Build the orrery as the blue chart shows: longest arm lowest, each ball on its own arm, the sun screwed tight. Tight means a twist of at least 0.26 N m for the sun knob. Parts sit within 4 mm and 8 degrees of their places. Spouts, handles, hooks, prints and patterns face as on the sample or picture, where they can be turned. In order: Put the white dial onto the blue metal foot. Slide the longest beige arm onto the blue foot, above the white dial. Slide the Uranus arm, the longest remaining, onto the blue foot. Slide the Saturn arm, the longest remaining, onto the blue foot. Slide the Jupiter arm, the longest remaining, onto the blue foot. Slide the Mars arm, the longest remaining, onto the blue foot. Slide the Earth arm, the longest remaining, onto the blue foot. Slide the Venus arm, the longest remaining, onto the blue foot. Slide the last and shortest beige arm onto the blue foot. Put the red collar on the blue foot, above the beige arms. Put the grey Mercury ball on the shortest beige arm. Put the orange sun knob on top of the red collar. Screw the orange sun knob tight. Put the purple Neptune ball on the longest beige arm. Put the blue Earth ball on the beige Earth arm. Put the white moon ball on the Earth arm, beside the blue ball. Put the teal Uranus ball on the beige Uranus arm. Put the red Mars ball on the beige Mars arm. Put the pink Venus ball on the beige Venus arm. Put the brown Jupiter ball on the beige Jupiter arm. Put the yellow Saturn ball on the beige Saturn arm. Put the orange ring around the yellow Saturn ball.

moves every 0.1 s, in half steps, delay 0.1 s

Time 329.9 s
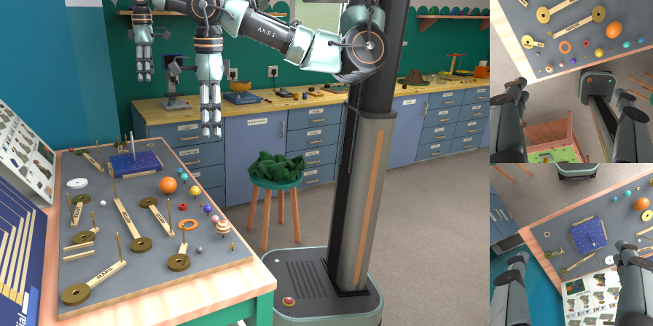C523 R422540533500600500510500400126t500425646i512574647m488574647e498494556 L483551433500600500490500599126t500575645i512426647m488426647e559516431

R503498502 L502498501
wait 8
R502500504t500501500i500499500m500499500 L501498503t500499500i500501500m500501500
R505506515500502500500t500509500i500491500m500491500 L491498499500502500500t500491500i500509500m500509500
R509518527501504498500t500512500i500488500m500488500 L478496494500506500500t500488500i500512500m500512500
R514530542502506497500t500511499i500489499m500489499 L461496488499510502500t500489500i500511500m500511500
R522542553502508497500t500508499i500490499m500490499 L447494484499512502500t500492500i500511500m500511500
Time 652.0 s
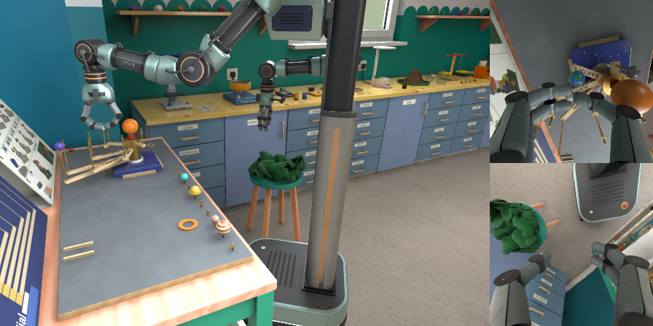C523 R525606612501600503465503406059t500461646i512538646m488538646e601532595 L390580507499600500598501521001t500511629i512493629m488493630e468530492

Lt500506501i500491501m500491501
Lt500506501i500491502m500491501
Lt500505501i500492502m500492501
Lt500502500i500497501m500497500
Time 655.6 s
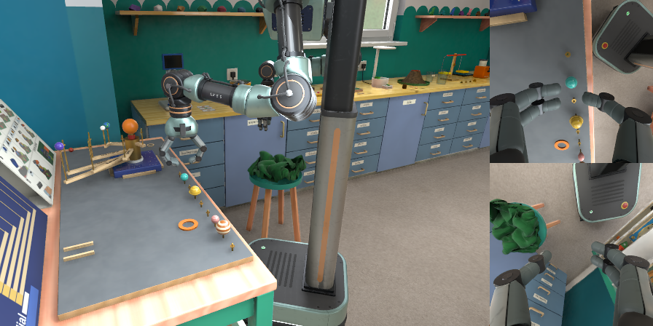C523 R525606612501600503465503406059t500461646i512538646m488538646e601532595 L457598480499600500596501527028t500523629i512478631m488478630e530542449

hold
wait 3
L499500502
hold
hold
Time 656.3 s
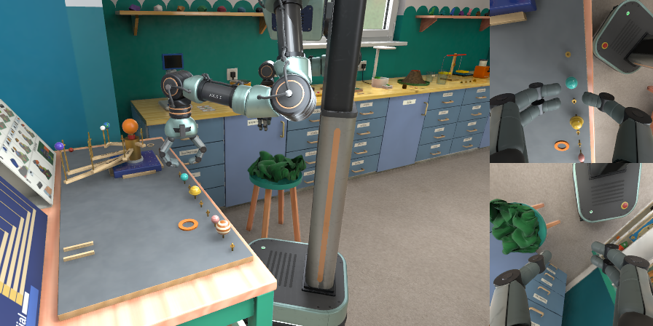C523 R525606612501600503465503406059t500461646i512538646m488538646e601532595 L457598480500600500596500527028t500523629i512478631m488478630e530542450

hold
L502506501
L501516503
L501530503
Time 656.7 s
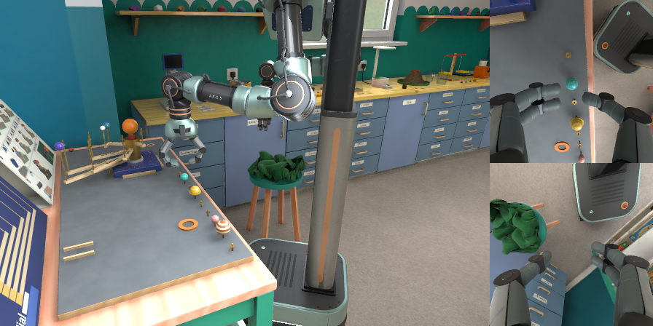C523 R525606612501600503465503406059t500461646i512538646m488538646e601532595 L457599480500600500596500527028t500523629i512478631m488478630e530542450

L499538502
L500536500
L500530500
L500522500
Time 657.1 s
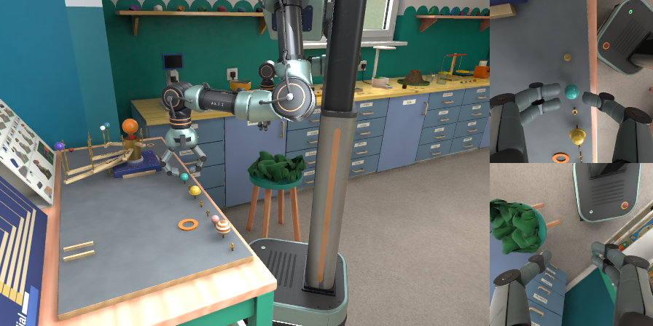C523 R525606612501600503465503406059t500461646i512538646m488538646e601532595 L456607480500600500596500527028t500523629i512478631m488478630e531544454

L500512500
L500506500
hold
hold
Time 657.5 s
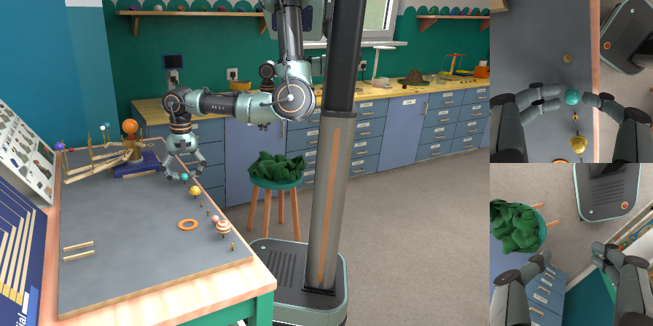C523 R525606612501600503465503406059t500461646i512538646m488538646e601532595 L456609480500600500596500527028t500523629i512478631m488478630e531545455

Lt500494500i500504500m500504500
Lt500493500i500505500m500505500
Li500505500
Lt500502500i500505500m500505500
L500498500i500505500m500505500
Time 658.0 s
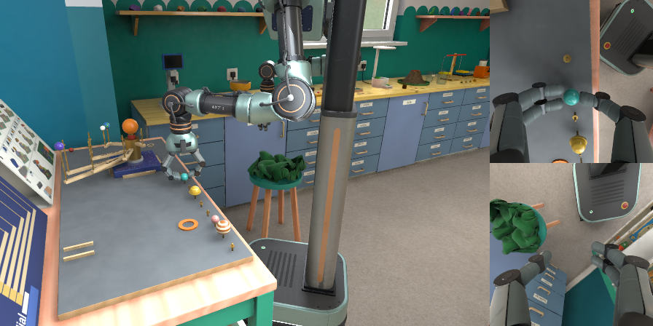C523 R525606612501600503465503406059t500461646i512538646m488538646e601532595 L456609480500600500596500527018t500518630i512483631m488482630e532545456

Lt500500499i500501499m500500499
Lt500495498i500502498m500502499
Lt500493497i500503498m500503498
Lt500494498
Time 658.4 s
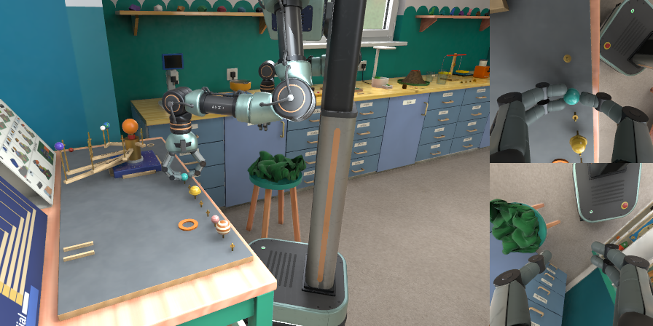C523 R525606612501600503465503406059t500461646i512538646m488538646e601532595 L456609480500600500596500527016t500519629i512486630m488485630e532545455

Li500503499
Lm500504499
Li500504499
hold
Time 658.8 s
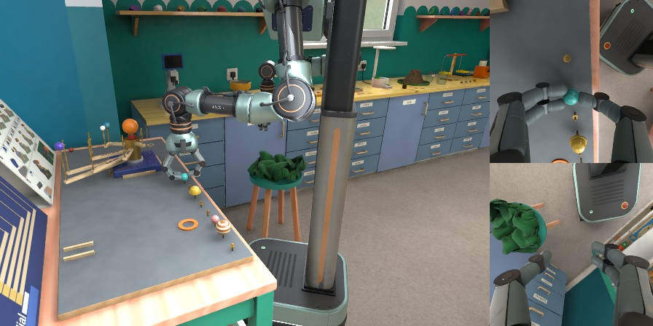C523 R525606612501600503465503406059t500461646i512538646m488538646e601532595 L456609480500600500596500527014t500517629i512486630m488485630e532545455

L500498500
L500490500
L500482500
L500476500
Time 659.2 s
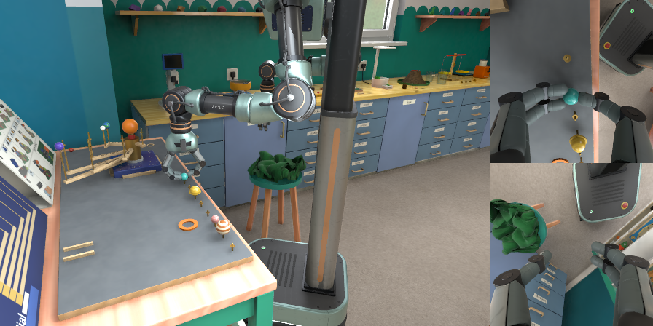C523 R525606612501600503465503406059t500461646i512538646m488538646e601532595 L456608480500600500596500527014t500517629i512487630m488485631e531544455

L496472500
L479462499
L457450497
L435440495
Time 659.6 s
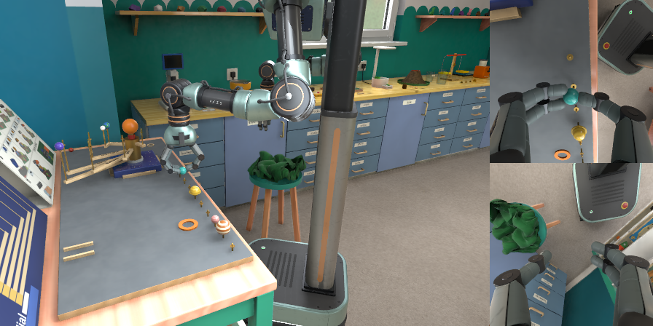C523 R525606612500600503465503406059t500461646i512538646m488538646e601532595 L454601480500600500596500527014t500517629i512487630m488485631e526544452

L417434494
L408434493
L405436494t500496499i500504498m500505498
L404440493
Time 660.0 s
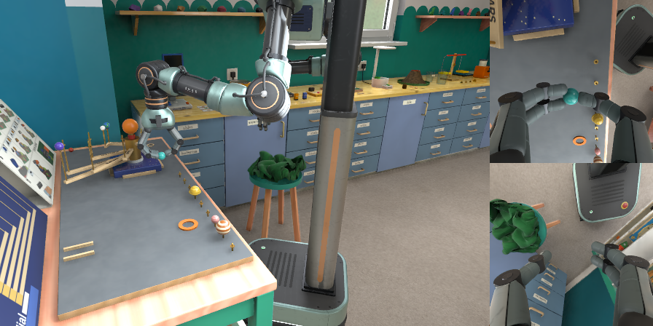C523 R525606612501600503465503406059t500461646i512538646m488538646e601532595 L439590479500600500596500527014t500517629i512487630m488485631e513543452

L399442492
L396448493
L396454493
L394458494
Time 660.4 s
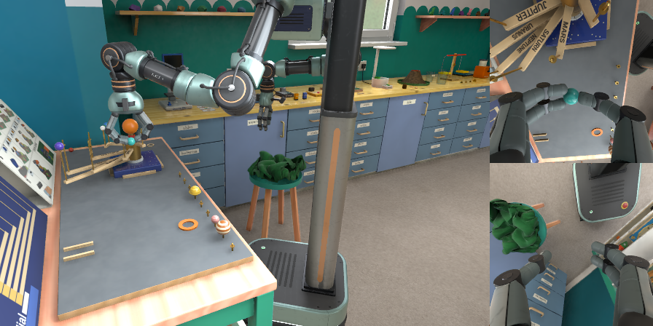C523 R525606612501600503465503406059t500461646i512538646m488538646e601532595 L416578477500600500596500527014t500517629i512487630m488485631e488539460

L392464493
L393468491
L395472492
L402478492499498502500
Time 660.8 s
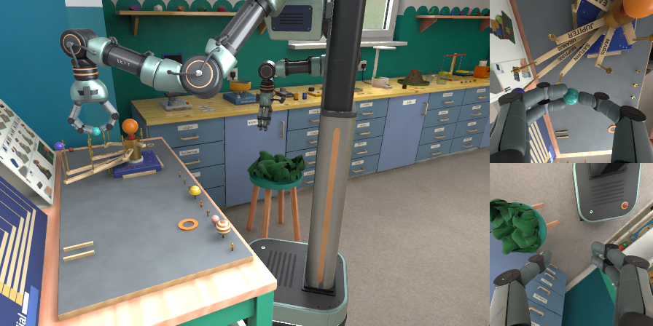C523 R525606612501600503465503406059t500461646i512538646m488538646e601532595 L396572475501600500596499527014t500517629i512487630m488485631e472531467

L415484493
L440490494
L463492496
L484498500
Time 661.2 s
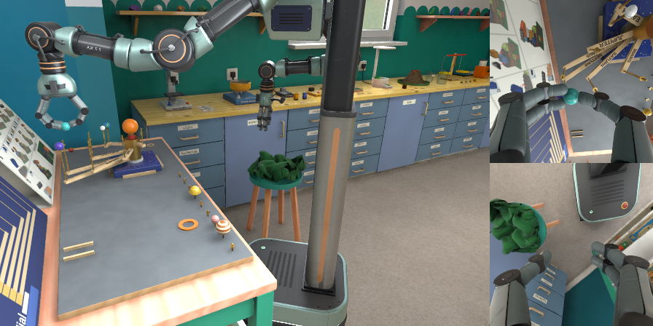C523 R524606612501600503465503406059t500461646i512538646m488538646e601532595 L378568474501600500596499528014t500517629i512487630m488485631e457517474

L497502501
hold
L503500499
hold
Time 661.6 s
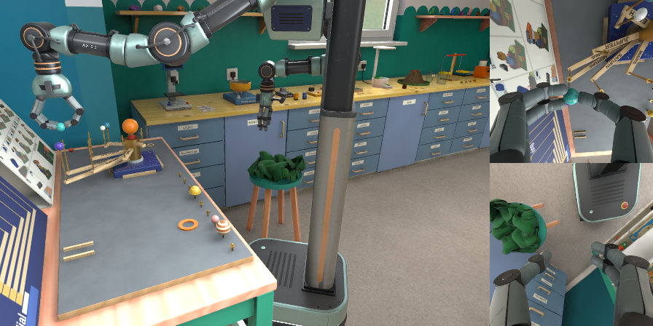C523 R525606612501600503465503406059t500461646i512538646m488538646e601532595 L376569474500600500596500528014t500517629i512487630m488485631e455514475

hold
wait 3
L504498500
hold
hold
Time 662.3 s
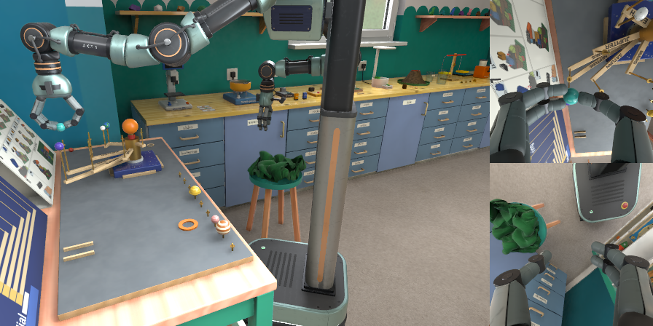C523 R525606612501600503465503406059t500461646i512538646m488538646e601532595 L376569473500600500596500528014t500517629i512487630m488485631e455514475

L503496499
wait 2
L502502501499500502500
L501506503499500506500m500505497
L500512504498500511500
L497516505497500512500
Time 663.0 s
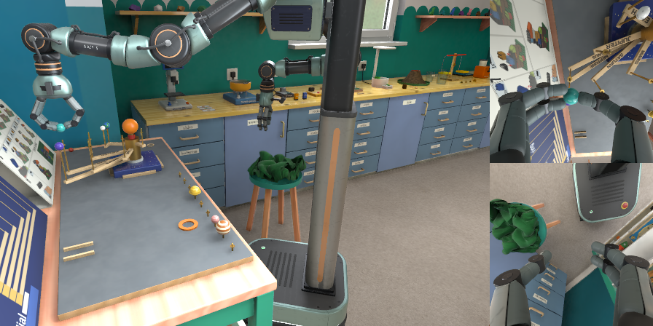C523 R525606612501600503465503406059t500461646i512538646m488538646e601532595 L376570474497600499596503528014t500517629i512487630m488485631e457517474

L497520505497500512500
L498522503499500509500
L502522501
L502518501
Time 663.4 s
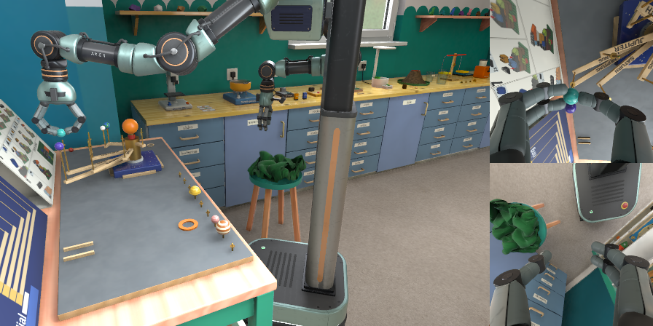C523 R525606612501600503465503406059t500461646i512538646m488538646e601532595 L375574474491600498595510528014t500517629i512487630m488485631e460520475

L502514501
L503512499
hold
L503508499
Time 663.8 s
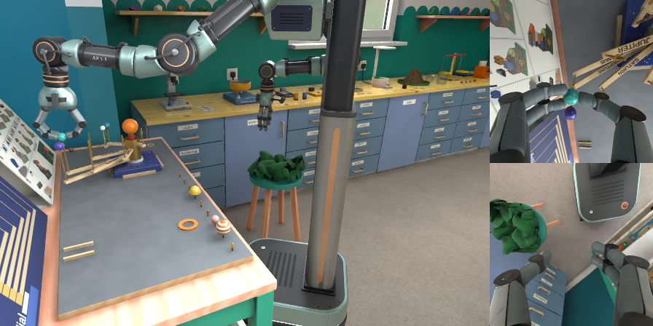C523 R525606612501600503465503406059t500461646i512538646m488538646e601532595 L375577474490599498595510528013t500517629i512487630m488485630e460521475

hold
hold
L503504499t500495498i500505497m500506496
Lt500490496i500509495m500511494
Lt500485492i500513492m500515491
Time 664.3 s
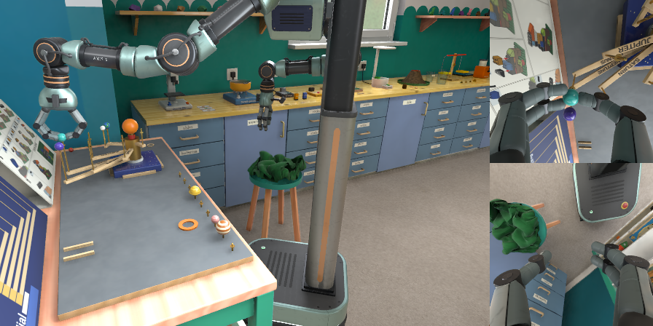C523 R525606612501600503465503406059t500461646i512538646m488538646e601532595 L374577474490599498595510528013t500517628i512487630m488485630e460520475

Lt500484492
Li500514492m500516491
L503506499
L503506499500504500500
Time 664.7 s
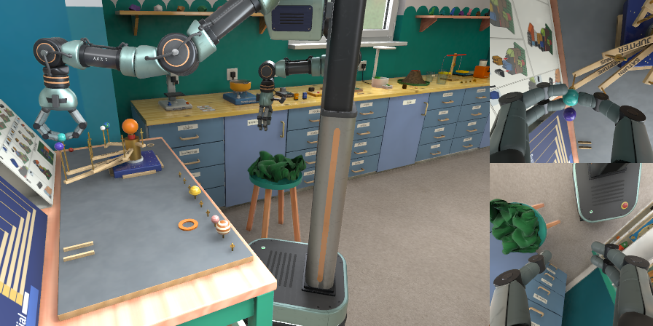C523 R525606612501600503465503406059t500461646i512538646m488538646e601532595 L374577474490599498595510528013t500516628i512487630m488485630e460520475

L503506499500520500500
L504506498498540499500
L504506498498568499500
L504508498500588500500t500486493i500513492m500515492
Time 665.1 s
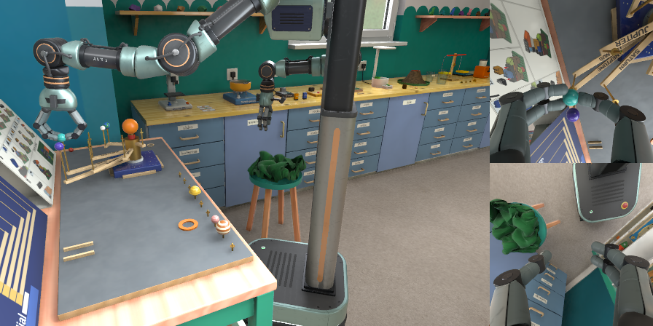C523 R525606612501600503465503406059t500461646i512538646m488538646e601532595 L374578474490599499599510510013t500516628i512487630m488485630e460521475

L502506497500598500500
L503506495500598500500
L502506497498582499500
L502506497498556499500
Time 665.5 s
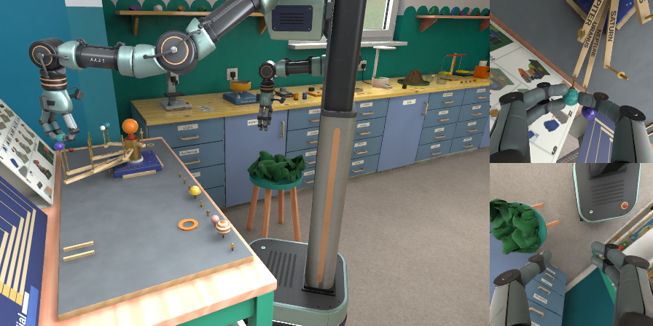C523 R525606612501600503465503406059t500461646i512538646m488538646e601532595 L375578474491599506584511447013t500516628i512487630m488485630e459519473

L504506498500508500500
L504506498501462498500
L503506499501422498500
L503506499500396500500
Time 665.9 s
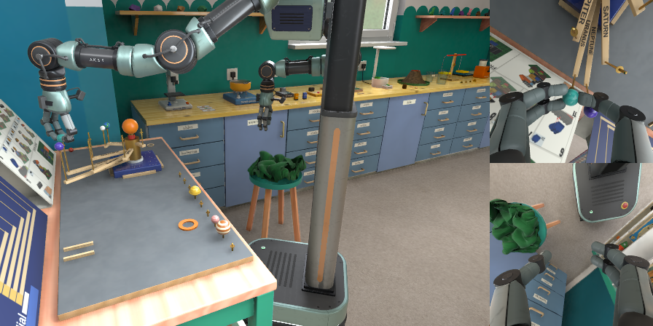C523 R525606612501600503465503406059t500461646i512538646m488538646e601532595 L375578474491599506585510449013t500516628i512487630m488485630e459519473

L502506501500382500500
L502506501500382500500
L502506501501398498500
L502506501500420500500
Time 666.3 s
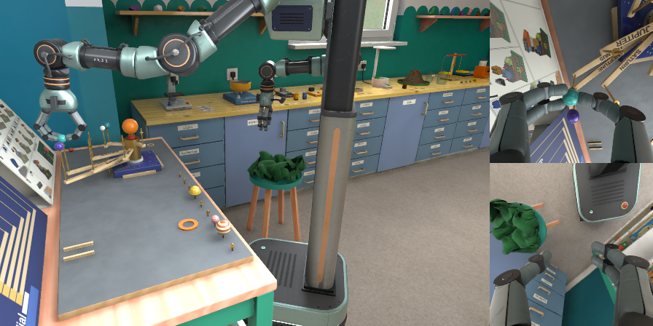C523 R525606612501600503465503406059t500461646i512538646m488538646e601532595 L374578474489599498596511525013t500516628i512487630m488485630e460521475

L503506499500450500500
hold
L503504499
hold
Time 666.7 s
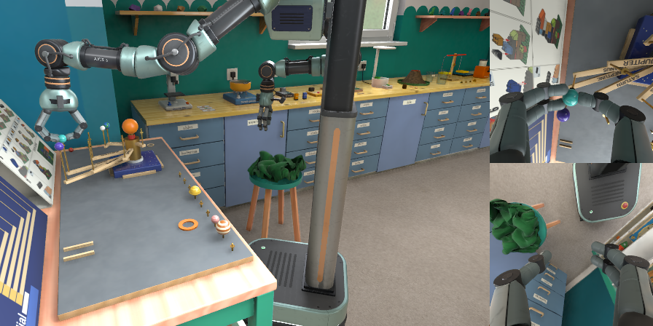C523 R525606612501600503465503406059t500461646i512538646m488538646e601532595 L374578474490599495585511551013t500516628i512487630m488485630e459520476

hold
L503506499
L503508499
L503508499501520498500
L504508498501544498500
L504510498500576500500
L504510498500600500500
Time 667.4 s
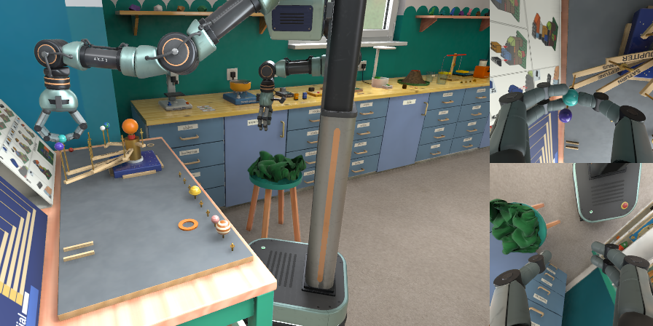C523 R525606612501600503465503406059t500461646i512538646m488538646e601532595 L374579474490599497594511533013t500516628i512487630m488485630e460521475

L504510498498614499500
L503508495498618499500
L502508497498604499500t500487494i500514491m500515491
L502506497501586498500
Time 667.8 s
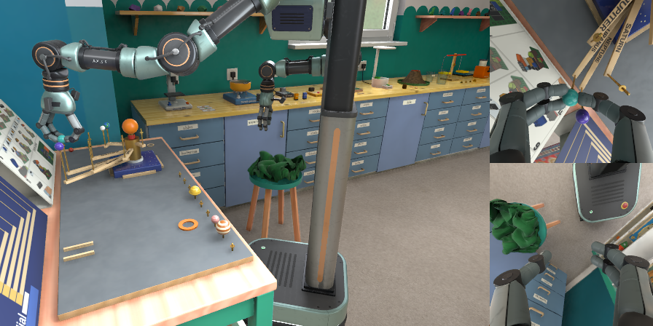C523 R525606612500600503465503406059t500461646i512538646m488538646e601532595 L375579474490599504594511468012t500516628i512488630m488485630e460520473

L502506497501544498500
L502506497500490500500
L503506499500442500500
L503508499500406500500
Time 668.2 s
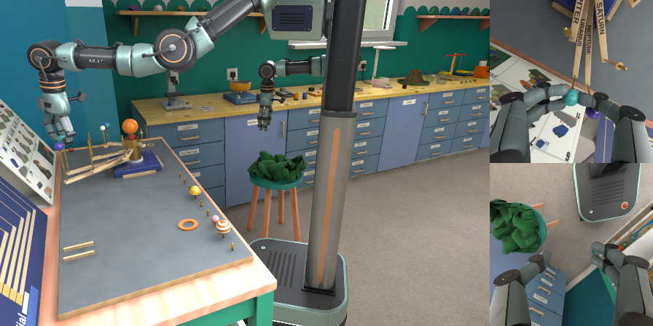C523 R525606612501600503465503406059t500461646i512538646m488538646e601532595 L375579474492599507579511439012t500516628i512488630m488486630e459518473

L502508501501388498500
L502508501501382498500
L502508501501380498500
L502508501500380500500
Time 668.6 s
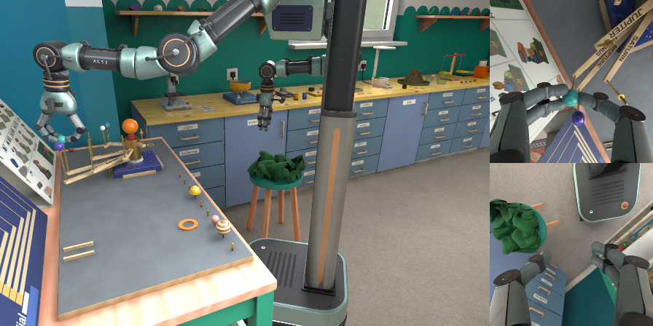C523 R525606612500600503465503406059t500461646i512538646m488538646e601532595 L375579474489599500599511506012t500516628i512488630m488486630e460521474

L502508501500386500500
L502508501500406500500
L503508499501440498500
L503508499501492498500
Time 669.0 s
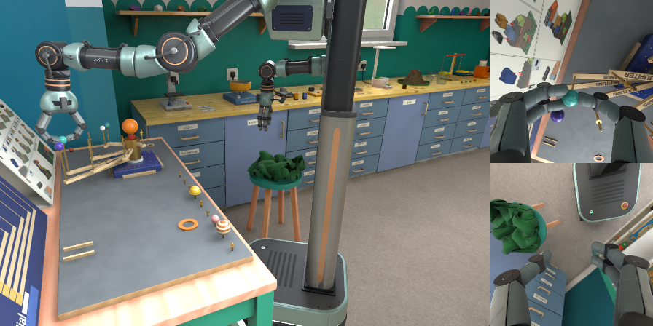C523 R525606612501600503465503406059t500461646i512538646m488538646e601532595 L374580474492599493568511573012t500516628i512488630m488486630e458519478

L504508498499544497500
L504508498500586500500
L504508498500606500500
L505508496500616500500
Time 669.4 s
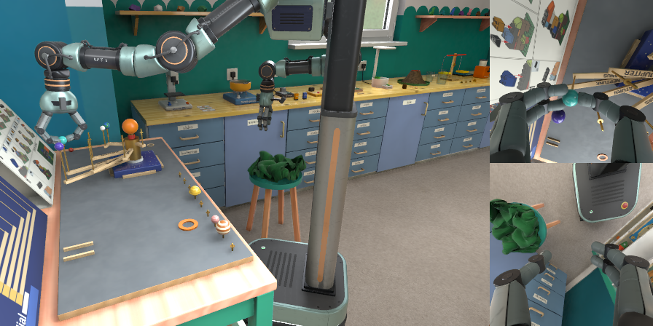C523 R525606612501600503465503406059t500461646i512538646m488538646e601532595 L374580475491599495581510558012t500516628i512488630m488486630e459520477

L505508496498618499500
L505508496498618499500
L502508497498612499500t500487495i500514490
L502508497501598498500
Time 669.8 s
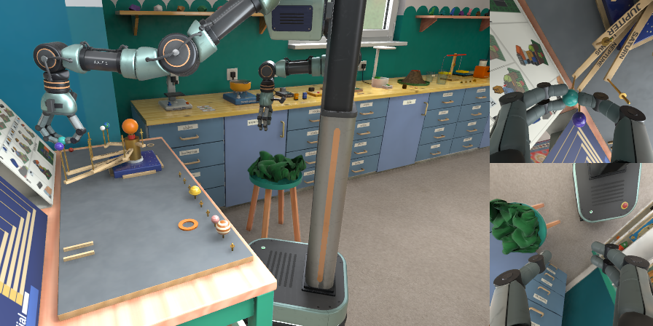C523 R525606612501600503465503406059t500461646i512538646m488538646e601532595 L375580474490599502597511481012t500516628i512488630m488486630e460520474

L502508497501576498500
L502508497500528500500
L504508498500476500500
L503508499500430500500
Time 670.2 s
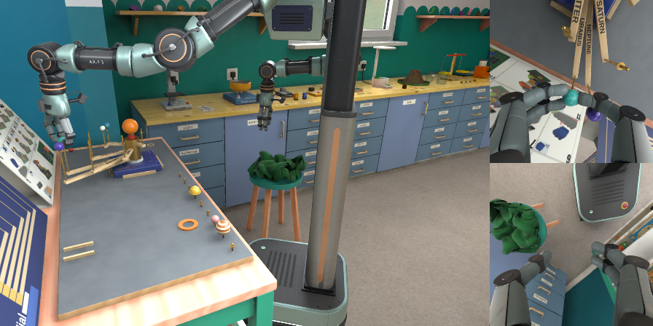C523 R525606612500600503465503406059t500461646i512538646m488538646e601532595 L375580474492599507576511436012t500516628i512488630m488486630e458518473

L503508499501402498500
L502508501501388498500
L502508501501386498500
L502508501500382500500
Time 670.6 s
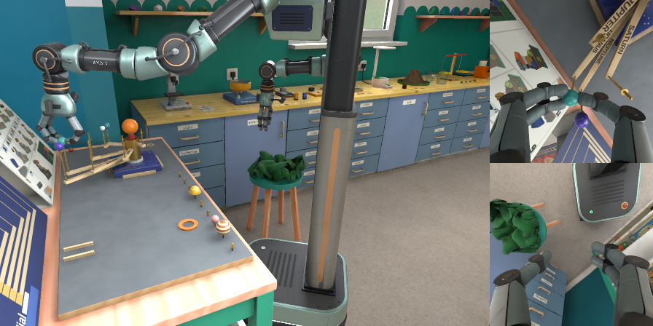C523 R525606612501600503465503406059t500461646i512538646m488538646e601532595 L374581474489599501599511500012t500516628i512488630m488486630e460521475

L502508501500380500500
L502508501500390500500
L503508499501412498500
L503508499501446498500
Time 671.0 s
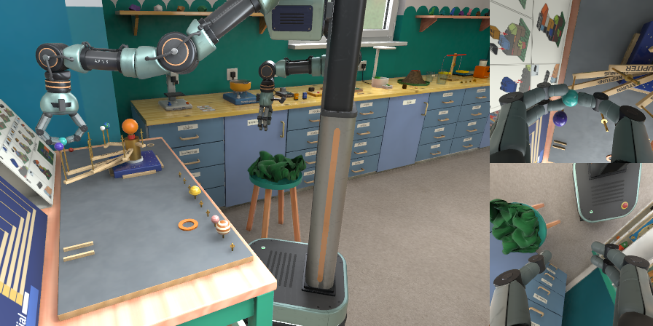C523 R525606612500600503465503406059t500461646i512538646m488538646e601532595 L374581474491599494576511564012t500516628i512488630m488485630e459520477

L504508500500490500500
L504510500500530500500
L505510499500560500500
L505510499499568497500
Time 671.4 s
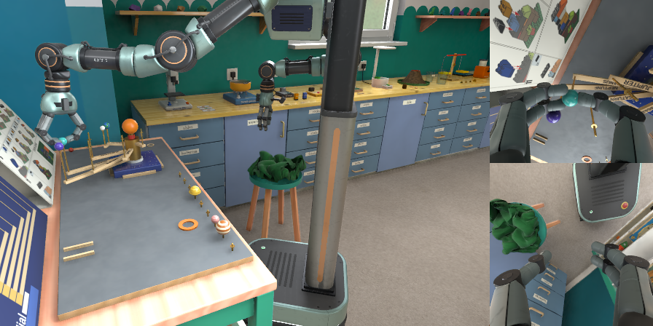C523 R525606612501600503465503406059t500461646i512538646m488538646e601532595 L374581475491599493570511571012t500516628i512488630m488486630e459520477

L507510497499560497500
L505510499501540498500t500487496i500515489m500516490
L505510499500520500500
hold
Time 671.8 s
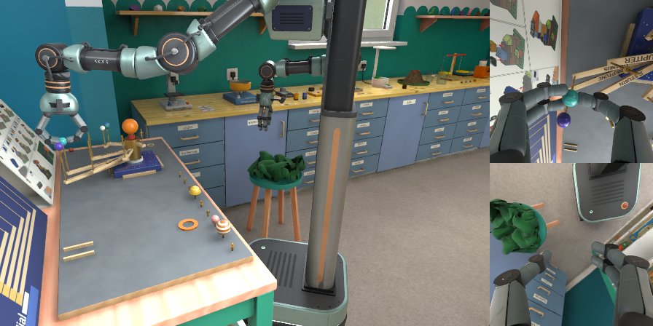C523 R525606612501600503465503406059t500461646i512538646m488538646e601532595 L374581475490599497590511542012t500516628i512488630m488486630e460520476

hold
L504510498501500494500
L504508498502504489500
L503508499501522491500
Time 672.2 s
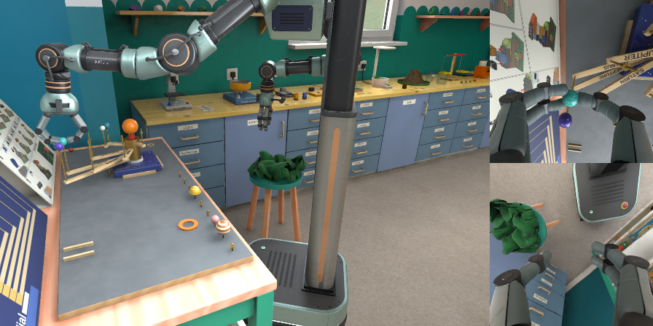C523 R525606612500600503465503406059t500461646i512538646m488538646e601532595 L374581474492600497591509541012t500516628i512488630m488486630e458518477

L503508499500544496500
L505510499498572499500
L507510497498594499500
L507510497498608499500
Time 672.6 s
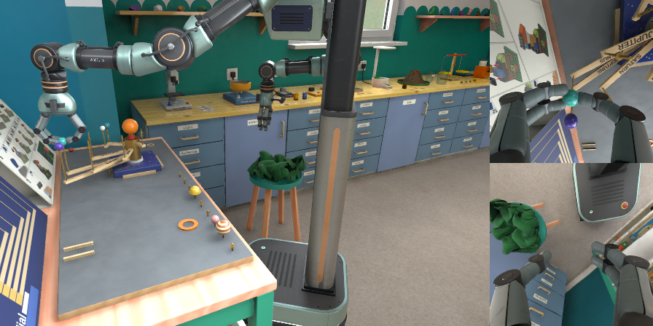C523 R525606612501600503465503406059t500461646i512538646m488538646e601532595 L374581475494600499599507514012t500516628i512488630m488486630e457517476

L505510496501604498500
L505510496501588498500
L505510496501562498500
L504510498500516500500
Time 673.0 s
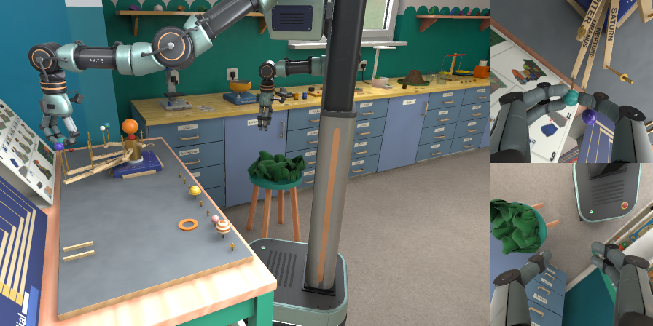C523 R525606612501600503465503406059t500461646i512538646m488538646e601532595 L374581474494600503585506448012t500516628i512488630m488486630e457517475

L504510498500470500500
L504512500501428498500
L504512500501404498500
L503512499501410498500
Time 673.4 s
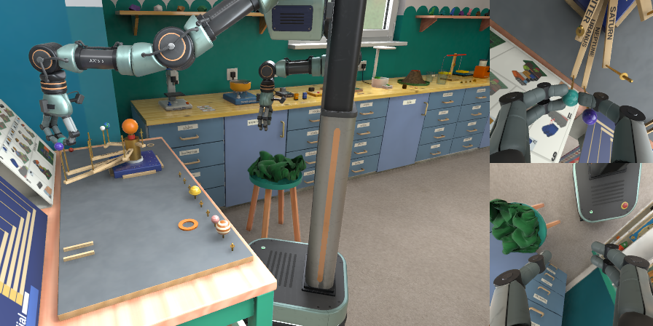C523 R525606612500600503465503406059t500461646i512538646m488538646e601532595 L374581474493600502594507467012t500516628i512488630m488486630e457517475

L503512499501432498500
L503512499501462498500
hold
L505512499498496499500
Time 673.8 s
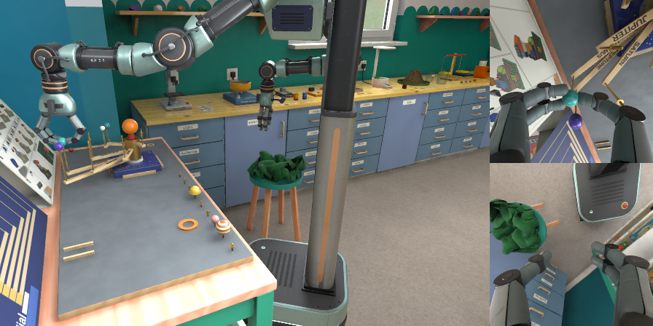C523 R525606612500600503465503406059t500461646i512538646m488538646e601532595 L374581474493600500600507506012t500516628i512488630m488486630e457517476

hold
hold
L503512499501500498500t500490498i500512492m500513493
Lt500497500i500504498m500505498
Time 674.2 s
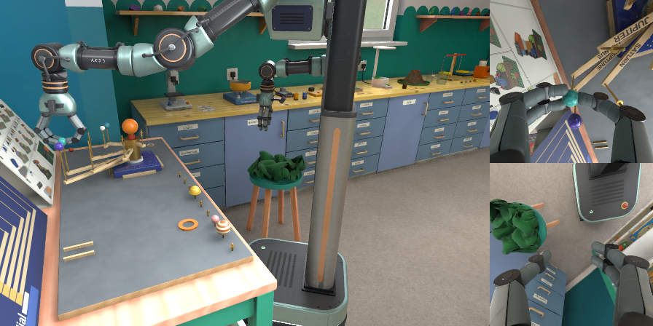C523 R525606612500600503465503406059t500461646i512538646m488538646e601532595 L374581474493600499599507508012t500516628i512488630m488486630e457517476

Lt500501500i500499500m500499500
L505512499t500502500i500498500m500498500
Lt500503500i500496500m500496500
Lt500503500m500497500
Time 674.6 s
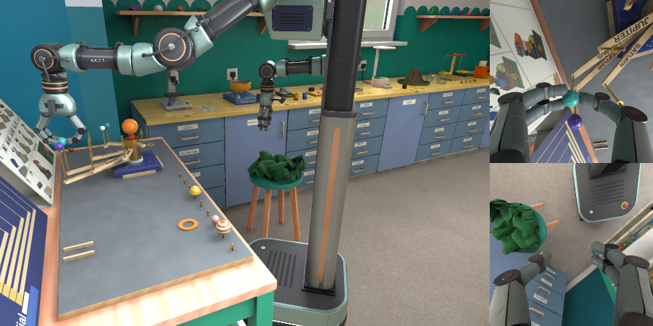C523 R525606612501600503465503406059t500461646i512538646m488538646e601532595 L374582474494600499599507508016t500518628i512486630m488484630e457518476

Lt500502500i500496500m500497500
Lt500501501i500496501
Lt500501501
Li500498501m500499501
